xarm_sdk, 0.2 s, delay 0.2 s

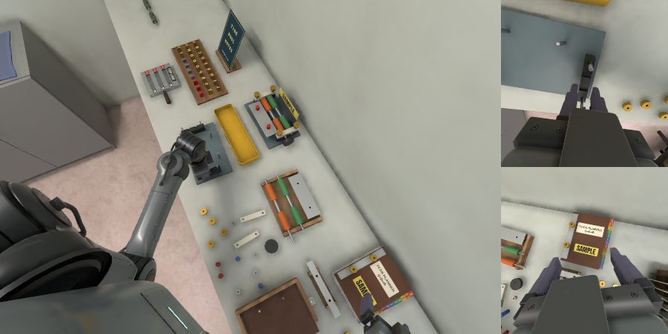R 330 -300 202, 57 0 -82, 0 -100 0, 94. L 319 372 64, 0 0 -100, -44 -90 0, 26. Base. Head 42 69. Camera 202 37 902, 27 24 -93, 66 -75 0
right.set_servo_cartesian([330.3, -299.9, 201.7, 179.9, -34.9, 0.1])
right.set_gripper_position(850)
left.set_servo_cartesian([318.7, 371.8, 63.7, -179.9, 0.0, -26.2])
left.set_gripper_position(239)
base.move(0.0, 0.0, 0.0)
head.move(41.5, 68.8)

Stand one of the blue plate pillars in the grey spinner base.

right.set_servo_cartesian([330.3, -300.0, 201.8, 179.9, -34.9, 0.1])
left.set_servo_cartesian([296.2, 325.1, 117.1, -180.2, 0.0, -22.9])
